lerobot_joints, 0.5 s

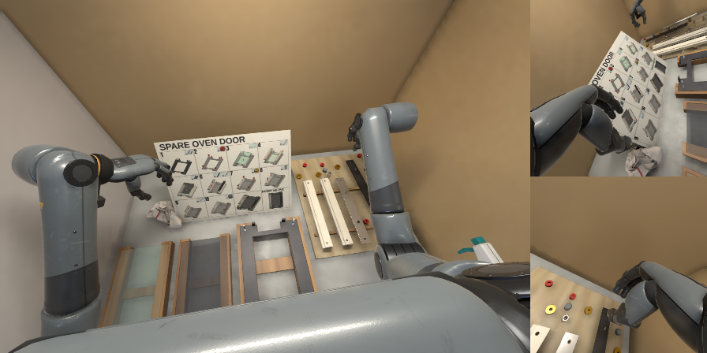R joints 13 18 10 100 12 -80 8, 588 -402 147, -1 0 -100, 98 -19 -1, 30, tips 17 24 124, 26 70 125, 6 71 125, -13 40 67. L joints -1 21 5 135 47 -98 -22, 449 241 207, 1 -1 -100, -70 71 -1, 45, tips 17 -16 124, 26 -78 124, 6 -78 124, -15 -78 121. Torso joints 761. Base. Camera 121 -10 675, 57 -8 -82, -14 -99 0
{"right_j1.pos": 13.4, "right_j2.pos": 17.8, "right_j3.pos": 10.2, "right_j4.pos": 100.4, "right_j5.pos": 11.8, "right_j6.pos": -79.6, "right_j7.pos": 7.5, "right_grip.pos": 31, "right_thumb_x.pos": 16.6, "right_thumb_y.pos": 24.0, "right_thumb_z.pos": 123.7, "right_index_x.pos": 25.6, "right_index_y.pos": 69.9, "right_index_z.pos": 124.7, "right_middle_x.pos": 5.6, "right_middle_y.pos": 71.4, "right_middle_z.pos": 124.5, "right_ring_x.pos": -13.1, "right_ring_y.pos": 39.7, "right_ring_z.pos": 66.6, "left_j1.pos": -1.1, "left_j2.pos": 21.4, "left_j3.pos": 5.3, "left_j4.pos": 135.0, "left_j5.pos": 47.3, "left_j6.pos": -98.1, "left_j7.pos": -22.1, "left_grip.pos": 47, "left_thumb_x.pos": 16.8, "left_thumb_y.pos": -16.0, "left_thumb_z.pos": 123.7, "left_index_x.pos": 26.4, "left_index_y.pos": -77.7, "left_index_z.pos": 124.5, "left_middle_x.pos": 5.6, "left_middle_y.pos": -77.7, "left_middle_z.pos": 124.3, "left_ring_x.pos": -15.3, "left_ring_y.pos": -77.7, "left_ring_z.pos": 120.9, "t1.pos": 760.9, "forward.pos": 0.0, "left.pos": 0.0, "turn_left.pos": 0.0}

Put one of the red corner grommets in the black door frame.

{"right_j1.pos": 22.9, "right_j2.pos": 20.8, "right_j3.pos": 12.9, "right_j4.pos": 70.4, "right_j5.pos": 3.5, "right_j6.pos": -61.6, "right_j7.pos": 18.5, "right_grip.pos": 21, "right_thumb_x.pos": 17.5, "right_thumb_y.pos": 32.2, "right_thumb_z.pos": 121.9, "right_index_x.pos": 25.5, "right_index_y.pos": 65.2, "right_index_z.pos": 123.8, "right_middle_x.pos": 5.6, "right_middle_y.pos": 65.9, "right_middle_z.pos": 123.6, "right_ring_x.pos": -13.0, "right_ring_y.pos": 39.7, "right_ring_z.pos": 65.6, "left_j1.pos": -1.1, "left_j2.pos": 21.4, "left_j3.pos": 5.3, "left_j4.pos": 135.0, "left_j5.pos": 47.4, "left_j6.pos": -98.1, "left_j7.pos": -22.1, "left_grip.pos": 47, "left_thumb_x.pos": 16.9, "left_thumb_y.pos": -16.1, "left_thumb_z.pos": 123.8, "left_index_x.pos": 26.4, "left_index_y.pos": -77.7, "left_index_z.pos": 124.5, "left_middle_x.pos": 5.6, "left_middle_y.pos": -77.4, "left_middle_z.pos": 124.2, "left_ring_x.pos": -14.9, "left_ring_y.pos": -77.7, "left_ring_z.pos": 120.8, "t1.pos": 761.0, "forward.pos": 0.2, "left.pos": 0.0, "turn_left.pos": 0.0}
